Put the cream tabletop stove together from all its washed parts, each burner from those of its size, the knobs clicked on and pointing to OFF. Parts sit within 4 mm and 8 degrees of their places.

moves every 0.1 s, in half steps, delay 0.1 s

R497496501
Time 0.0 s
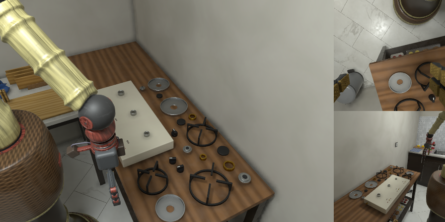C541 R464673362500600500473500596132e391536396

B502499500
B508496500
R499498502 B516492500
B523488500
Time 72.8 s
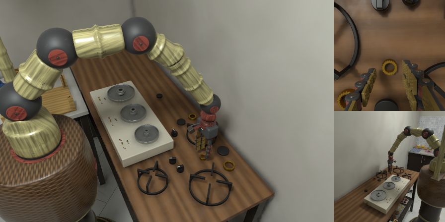C541 R545743452499600500455500589048e479591434

R496532498
R498518499501500498500
hold
hold
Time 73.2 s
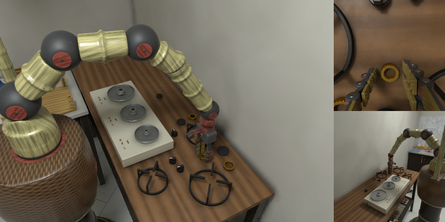C541 R545750452500600500455500589048e481597435

R496496498
hold
hold
R498498499500500500496
R498500499500500500472
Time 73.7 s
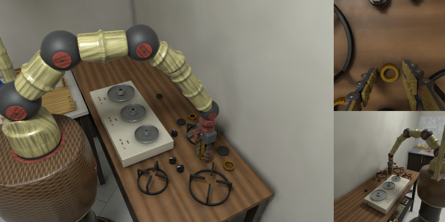C541 R545749452500600500455500589048e481597435

hold
hold
hold
hold
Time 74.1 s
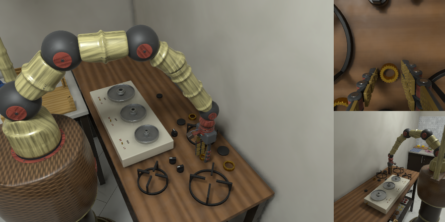C541 R545750452500600500455500589040e481598435

hold
hold
hold
R499494497
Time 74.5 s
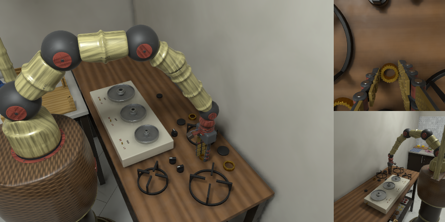C541 R545750452500600500455500589032e481598435

R498478499
R493458501
R472438505
R450428512
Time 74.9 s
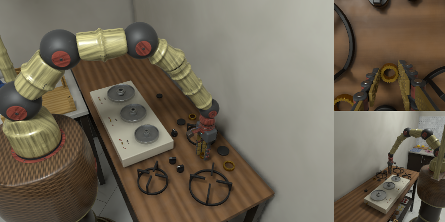C541 R545746452500600500455500589032e480594435

R428432520
R416444525
R408458528
R407464529
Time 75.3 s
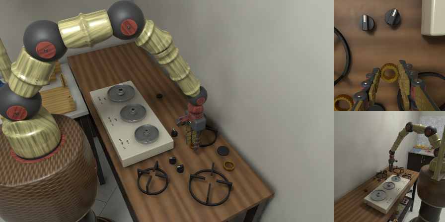C541 R531733457501600500455501589032e470579437

R404470530
R403472528
R402474527
R403474528
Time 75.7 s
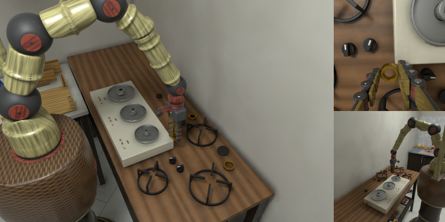C541 R510726464501600499455501589032e458568441

R402474529
R405476529
R414484524
R431492519
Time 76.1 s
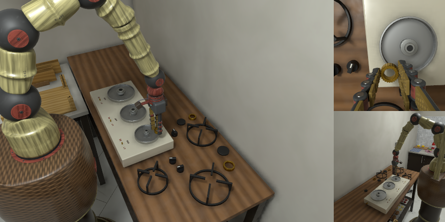C541 R489721470501600499455501589032e445560445

R455502512
R474508506
R488506501
hold
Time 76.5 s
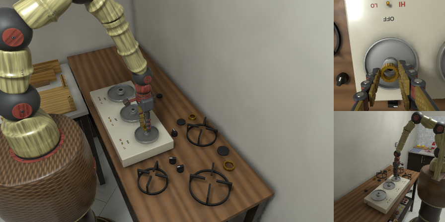C541 R478722474500600500455501589032e440558447

R498496499
hold
hold
hold
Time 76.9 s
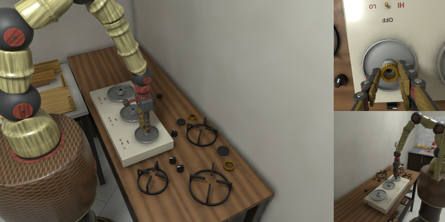C541 R478722474500600500455500589032e440559448

R499498497
R499502497
R499506497
R499508497
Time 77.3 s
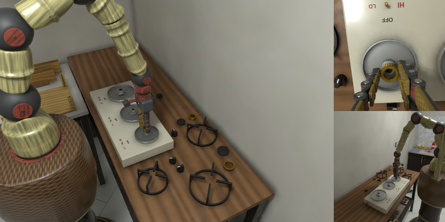C541 R478723474500600500455500589032e441559448

R499506497
R499506497
R499506497
R499508497
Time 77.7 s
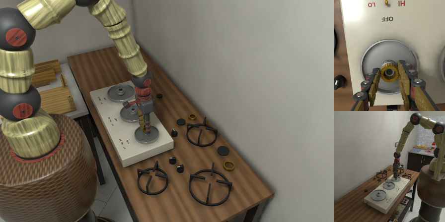C541 R478726474500600500455500589032e442561448

R498508499
R499496497
hold
hold
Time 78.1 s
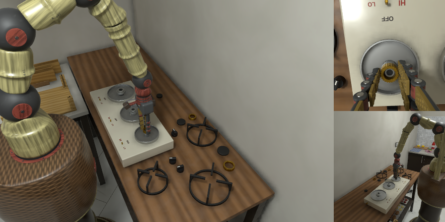C541 R478726474500600500455500589032e442561449

hold
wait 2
R496496498500500500515
hold
hold
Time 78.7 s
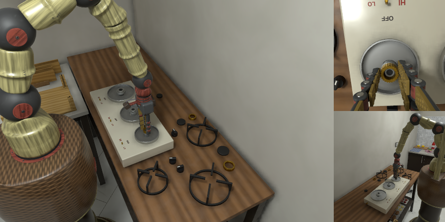C541 R478726474500600500455500589032e442561449

hold
hold
hold
hold
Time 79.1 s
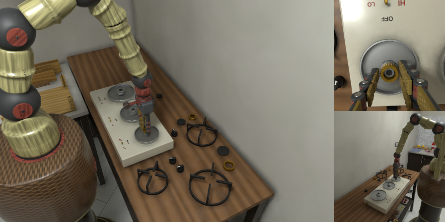C541 R478726474500600500455500589040e442561449

hold
R499494497
R499478497
R503462495501500498521
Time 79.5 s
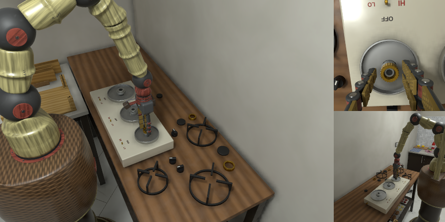C541 R478725474500600500455500589047e442561449

R520456488
R542462482
R570478472
R590492467
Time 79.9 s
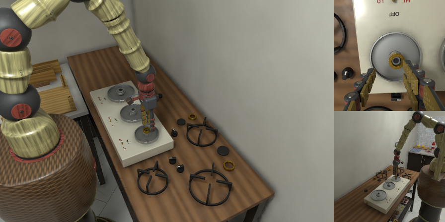C541 R484717471501600500455500589054e440556444

R598504462
R598510462500500500500
R595512463
R592514463
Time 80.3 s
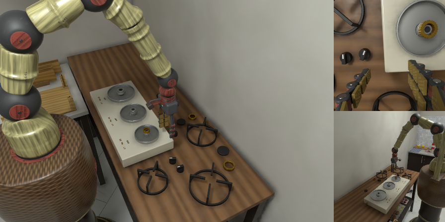C541 R506719464499600500455499589068e451561440

R592516463
R593518462
R595518463
R595518463
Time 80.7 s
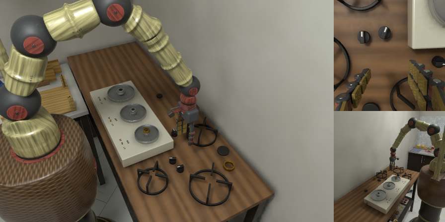C541 R527723456499600500455499589068e463570436

R595518463
R595520463
R592522463
R592526463
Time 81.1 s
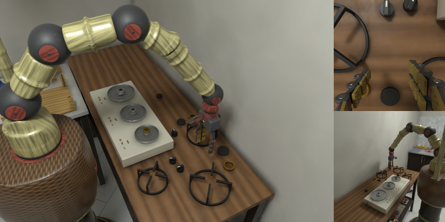C541 R548728448499600500455499589068e475582431

R591532465
R586538467
R572544471
R555550477
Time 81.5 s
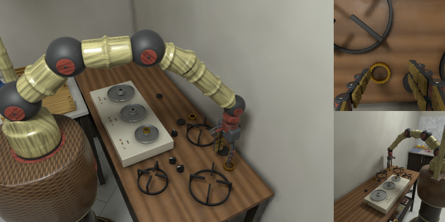C541 R568736441499600500455499589068e486598427

R529550488
R508544498
R499532502
R495522502
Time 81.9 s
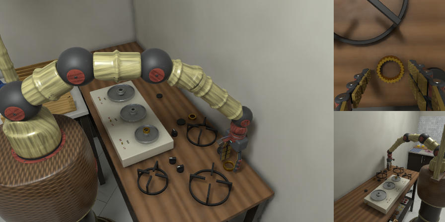C541 R574747439499600500455500589068e491612426

R496510500
hold
hold
hold
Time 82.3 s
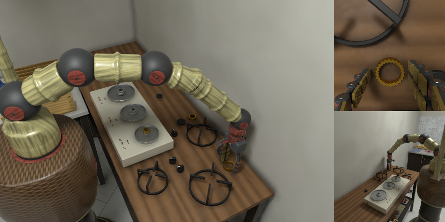C541 R574750439500600500455500589068e491614426

hold
hold
R497496501
hold
hold
R496496500500500500472
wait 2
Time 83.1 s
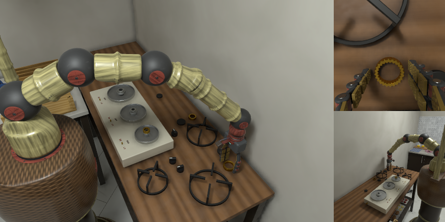C541 R574750439500600500455500589068e491614426

hold
hold
hold
hold
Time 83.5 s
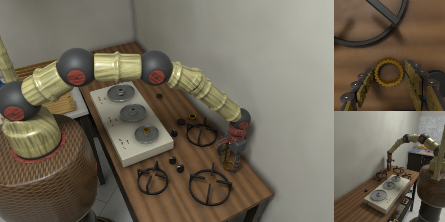C541 R574750439500600500455500589054e491614426

hold
hold
hold
hold
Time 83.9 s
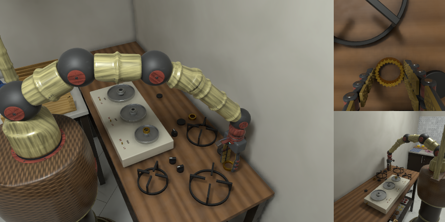C541 R574750439500600500455500589052e491614426

R498484499
R498466499
R485444510
R463432526
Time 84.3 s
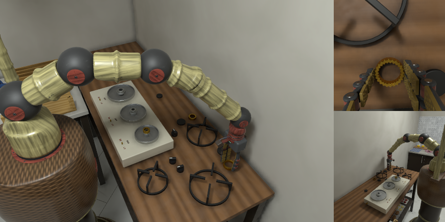C541 R574747439500600500455500589052e491612426

R444434545
R428448559
R421464567
R419474570
